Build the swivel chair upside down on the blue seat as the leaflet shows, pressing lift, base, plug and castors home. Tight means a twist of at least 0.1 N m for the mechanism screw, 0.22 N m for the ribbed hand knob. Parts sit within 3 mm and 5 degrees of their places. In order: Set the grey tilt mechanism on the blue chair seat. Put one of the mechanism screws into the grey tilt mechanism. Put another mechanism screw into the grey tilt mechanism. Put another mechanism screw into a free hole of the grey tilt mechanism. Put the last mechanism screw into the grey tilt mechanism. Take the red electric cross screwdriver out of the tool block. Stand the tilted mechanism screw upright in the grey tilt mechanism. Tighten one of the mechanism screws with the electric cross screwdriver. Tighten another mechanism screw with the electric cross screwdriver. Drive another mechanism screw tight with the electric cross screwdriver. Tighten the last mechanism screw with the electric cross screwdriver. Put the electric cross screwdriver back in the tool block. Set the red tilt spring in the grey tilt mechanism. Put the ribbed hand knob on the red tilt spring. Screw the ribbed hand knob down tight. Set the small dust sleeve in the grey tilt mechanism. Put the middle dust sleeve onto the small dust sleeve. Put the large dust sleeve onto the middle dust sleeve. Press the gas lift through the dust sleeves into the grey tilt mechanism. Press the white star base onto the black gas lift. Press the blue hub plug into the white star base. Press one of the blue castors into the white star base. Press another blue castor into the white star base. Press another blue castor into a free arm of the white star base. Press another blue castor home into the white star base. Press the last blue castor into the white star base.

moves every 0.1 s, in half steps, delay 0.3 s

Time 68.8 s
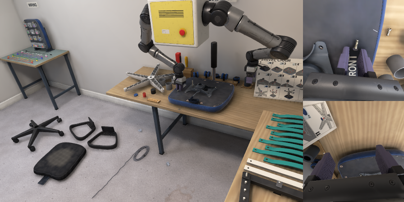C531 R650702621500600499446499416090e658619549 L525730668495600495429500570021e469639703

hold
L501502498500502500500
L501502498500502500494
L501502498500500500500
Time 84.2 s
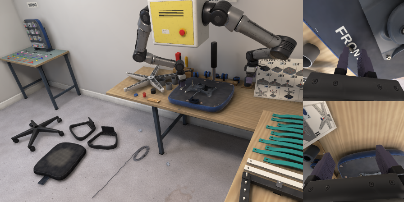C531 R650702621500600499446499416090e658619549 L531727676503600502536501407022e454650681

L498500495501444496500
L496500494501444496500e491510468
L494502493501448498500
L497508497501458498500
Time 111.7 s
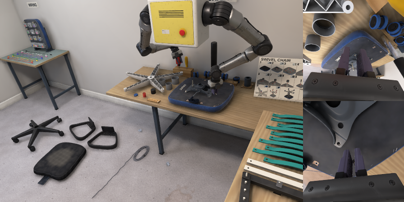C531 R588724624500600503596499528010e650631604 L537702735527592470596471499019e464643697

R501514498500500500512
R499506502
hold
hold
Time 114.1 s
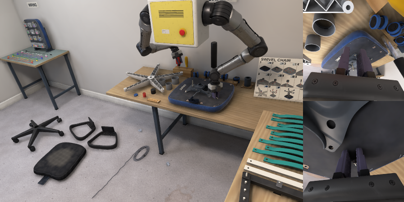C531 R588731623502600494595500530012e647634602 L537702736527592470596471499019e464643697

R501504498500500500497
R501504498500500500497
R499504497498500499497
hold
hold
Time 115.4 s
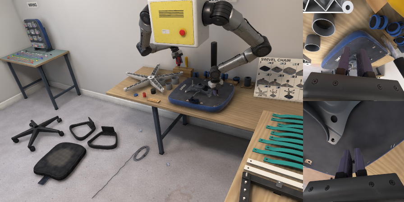C531 R589722622507599516596489526010e651633593 L537702736527591470596471499019e464643697

R481484494559502504500
R474484494559498509500
R468486498558494517500
R464488499554490522500e480518470
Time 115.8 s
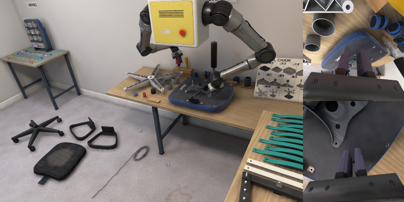C531 R586719621509582556597480515010e649637577 L537702736527591470596471499019e464643697

R458496498551484525500e478520489
R452504500545478529500e474522505
R454510501533478526500e477520514
R464512505519480518500e481518510
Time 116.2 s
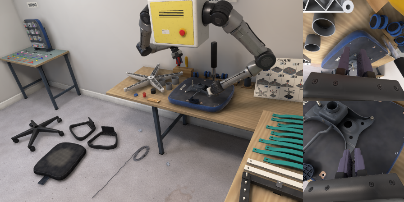C531 R579716621493553585598489515010e645641569 L537702735527591470596471499019e464643697

R480508503509488510500e488510502
hold
R500500500
hold
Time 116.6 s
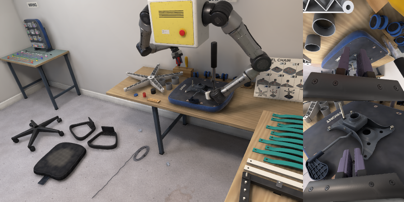C531 R571719621475536590596500527010e640645571 L537702736527592470596471499019e464643697

hold
hold
R509502514
R520504530
R527506541
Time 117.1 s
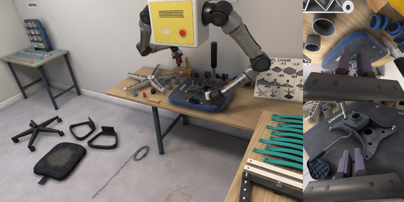C531 R571719621475535590596500527010e640645571 L537702736527592470596471499019e464643697

R527510541
R518512525
R506512507
hold
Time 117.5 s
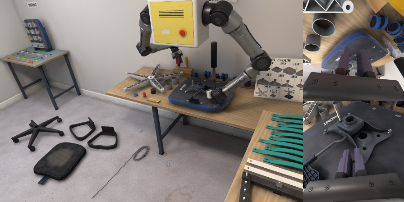C531 R576720629475535590596500527010e642644575 L537702736527592470596471499019e464643697

R498502499
hold
hold
hold
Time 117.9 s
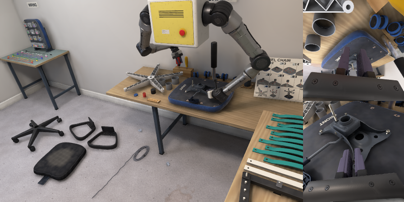C531 R577722630475535590596500527010e641644575 L537702736527592470596471499019e464643697

R500502500
R500506500
R500508500
R501510498
R501510498
R500510500500498500500
R500512500
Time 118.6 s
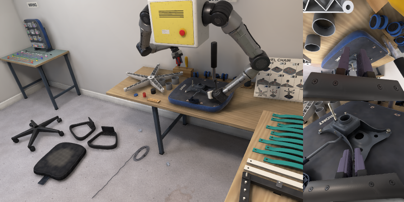C531 R577723630475535590596500527010e640645576 L537702736527592470596471499019e464643697

R500500500500500500500
hold
hold
hold
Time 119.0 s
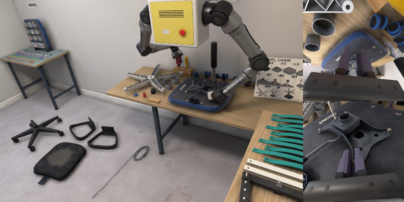C531 R577724630474534590596500528010e640645576 L537702736527592470596471499019e464643697

hold
hold
R501496498
R501494498498500499500
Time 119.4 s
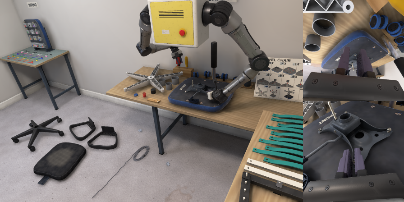C531 R577724630474535590596500528010e640645576 L537702736527592470596471499019e464643697

R501494496
R501498496
R501502498
hold
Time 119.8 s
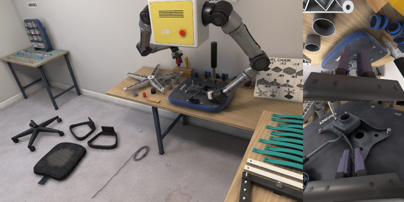C531 R577723629474535590596500528010e641645575 L537702736527592470596471499019e464643697

R500502500
hold
hold
hold
R500502500
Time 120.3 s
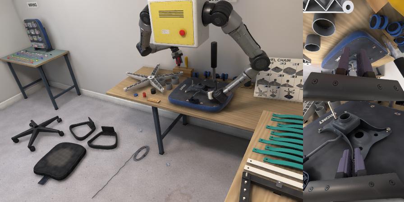C531 R577723629474535590596500528010e641645575 L537702736527592470596471499019e464643697

R500504500
R500506500
R500500500
hold
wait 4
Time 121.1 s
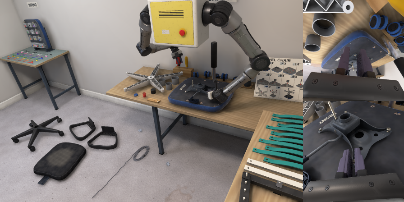C531 R577723629474535590596500528010e641645575 L537702736527592470596471499019e464643697

R500498500
R497496501501500503500
hold
R497500503
R497502503
R497504501
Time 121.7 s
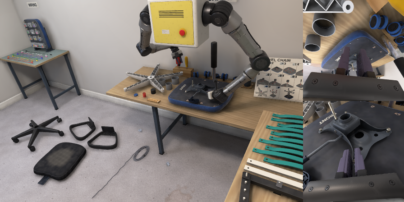C531 R577723629474535590596501528010e641645575 L537702736527592470596471499019e464643697

hold
hold
hold
hold
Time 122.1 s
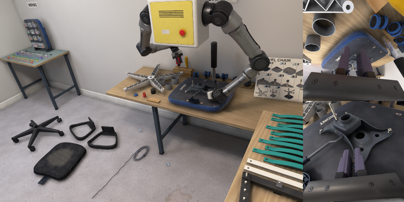C531 R576723629474535590596501528010e640645575 L537702736527592470596471499019e464643697

R500502500
R500504500
R501506498
R500500500
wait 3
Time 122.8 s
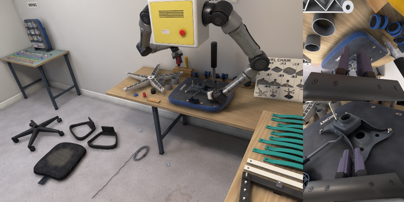C531 R576723630474534590596501528010e640645575 L537702736527592470596471499019e464643697

hold
hold
R503498499499500497500
R503494499
R504496501501500498500
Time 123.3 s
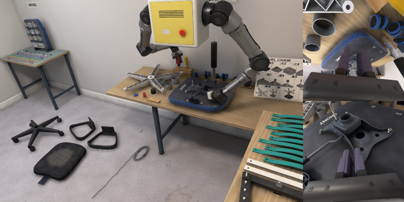C531 R576723629474535590596501528010e640645575 L537702736527592470596471499019e464643697

R506502502
R504504501
hold
R498502499
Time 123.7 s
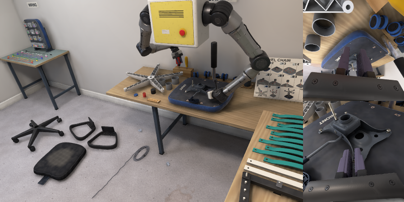C531 R577723630474535590596499528010e641645575 L537702736527592470596471499019e464643697

hold
R500500500
hold
hold
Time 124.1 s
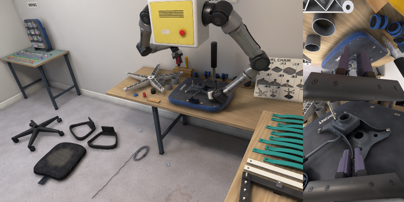C531 R577723630474535590596499528010e641645575 L537702736527592470596471499019e464643697

R500502500
R500504500
R500506500
R500500500
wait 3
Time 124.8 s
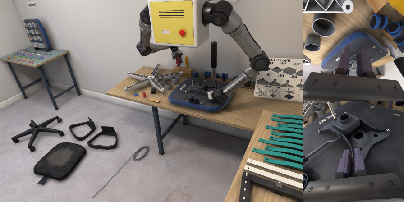C531 R577723630474535590596499528010e640645575 L537702736527592470596471499019e464643697

hold
hold
R498498499
R497496501499500502500
R497498501
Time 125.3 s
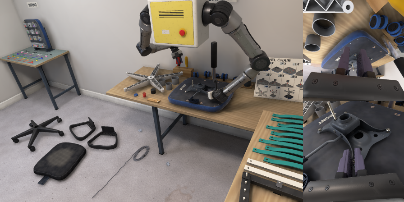C531 R577723630474535590596499528010e641645575 L537702736527592470596471499019e464643697

R499502502
hold
hold
hold
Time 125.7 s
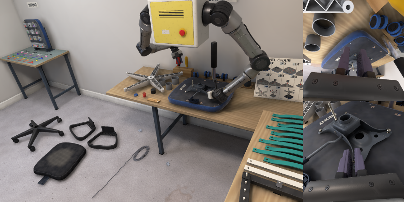C531 R577723630474535590596500528010e641645575 L537702736527592470596471499019e464643697

R500502500
hold
R500504500
R500506500
R500506500
R501498498
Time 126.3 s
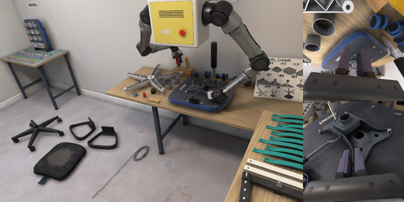C531 R576724630474535590596500528010e640645575 L537702736527592470596471499019e464643697

hold
hold
hold
hold
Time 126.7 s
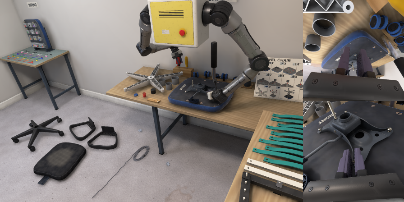C531 R576724630474535590596500528010e640645575 L537702736527592470596471499019e464643697

hold
R500490500
R502478501499500497500
R506468500496502490500
R512464498491504479500
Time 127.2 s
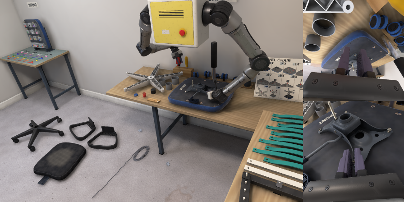C531 R576723630474535590596500528010e641645575 L537702736527592470596471499019e464643697

R519476497484506465500
R522492498478508457500e511490494
R522502498471506454500e507494509
R520508497466502456500e505496519
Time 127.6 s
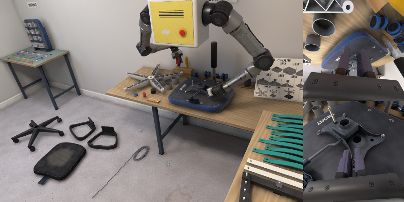C531 R579716629483545587596487525010e645641571 L537702735527591470596471499019e464643697

R519512495459498462500e507496531
R516514491452494470500
R513514490449490477500
R509514488448488486500
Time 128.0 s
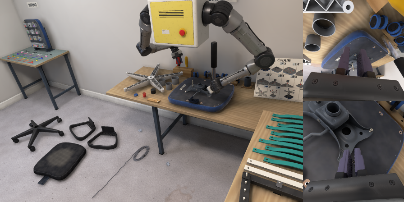C531 R584718629503569573588464530010e647640575 L537702736527592470596471499019e464643697

R504514489447484494500
R505514487445480497500
R503514486446476500500
R502514484450476501500
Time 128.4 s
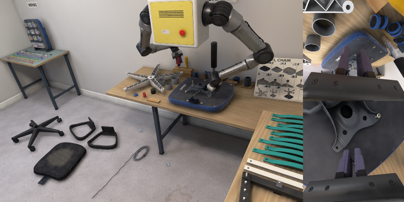C531 R586721626507591542580470552010e649637586 L537702735527592470596471499019e464643697

R500522485453476499500
R500530485462476493500
R497532490478486496500
R498530495492496499500
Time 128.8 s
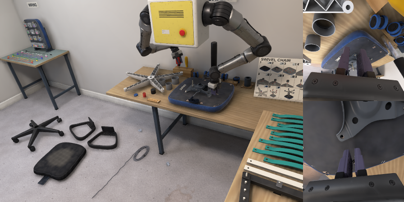C531 R586724623503600506568494573010e650632602 L537702735527592470596471499019e464643697

R501522498
R502512501500500500512
hold
hold
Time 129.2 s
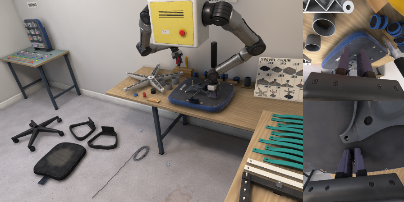C531 R586730621505600496563500578010e646634607 L537702735527592470596471499019e464643697

hold
hold
hold
hold
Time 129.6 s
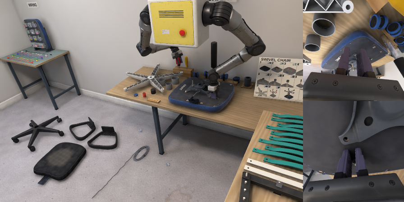C531 R586731622505600496563500578021e646634607 L537702736527592470596471499019e464643697

R497498497
R497496497
R498496499
hold
hold
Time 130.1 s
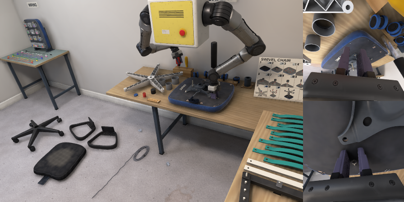C531 R586731621505600496563500578022e646634607 L537702736527592470596471499019e464643697

hold
R503502499500500500494
R503504499
R503506497
R503506497
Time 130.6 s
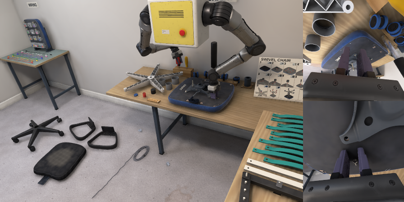C531 R586730622505600496563500578022e646634607 L537702736527592470596471499019e464643697

hold
hold
R503504499499500497494
hold
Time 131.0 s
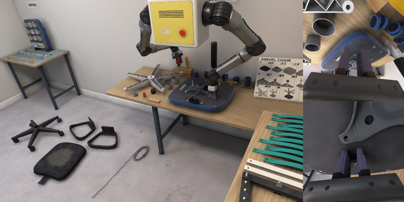C531 R586731621505600496563500578016e646634607 L537702735527592470596471499019e464643697

R502504501498500499497
hold
R502504501501500498497
R503504499501500498497
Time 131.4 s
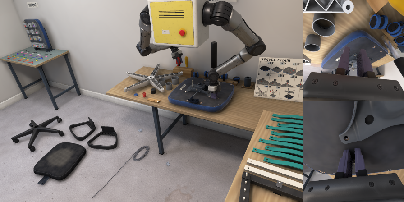C531 R586731621505600496563500578010e646634607 L537702736527592470596471499019e464643697

R503504499500500500497
hold
hold
R503488499
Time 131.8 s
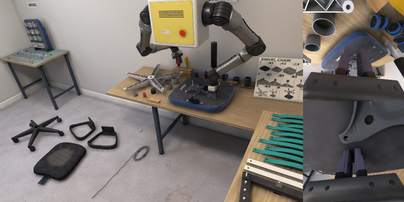C531 R586731621505600496562500578010e646634607 L537702736527592470596471499019e464643697

R502472501503502499500
R501462503517506500500
R502462505535512503500
R499472502548516509500
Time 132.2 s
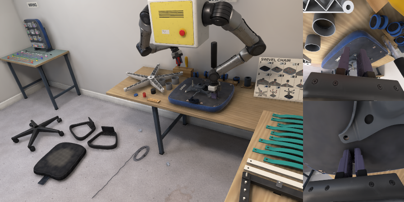C531 R587728621505600497563499578010e647632607 L537702736527592470596471499019e464643697

R497480501554516511500
R493484501557514514500
R490482504557512519500
R486480503557510525500
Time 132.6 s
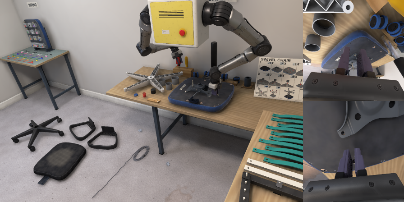C531 R587722622502597524570482569010e652633591 L537702736527591470596471499019e464643697

R481480503555504530500
R477480504548496536500
R474480507541488542500
R472484506532480545500e499496480
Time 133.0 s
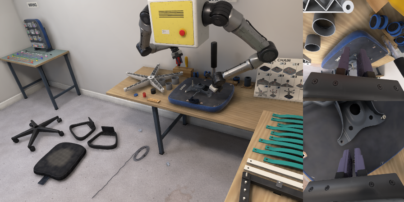C531 R584717623490575566581468549010e652635571 L537702735527591470596471499019e464643697

R471490503521472545500e506494513
R468502504511464543500e509498549
R464514503503458540500
R463522500497460529500
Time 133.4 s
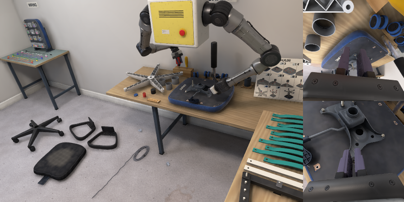C531 R578714624463551578583480552010e651634567 L537702735527591470596471499019e464643697

R467526497496466516500e485512565
R477520497497480507500e486510531
hold
R501500498
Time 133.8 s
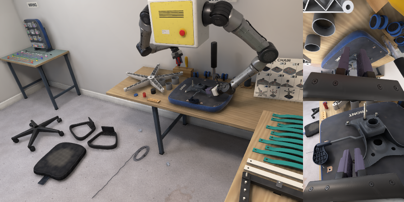C531 R570718624430536561565499576010e650636583 L537702736527592470596471499019e464643697

hold
hold
R510500508e503498499
R521502517502500501500e505496498
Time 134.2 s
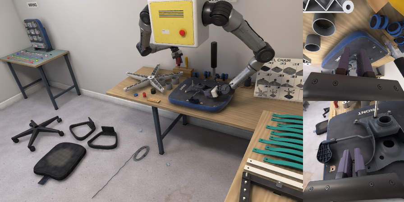C531 R569719624427536559563500578010e650637584 L537702736527592470596471499019e464643697

R530506523e504496506
R530510523502500501500
R517512516
R505512504
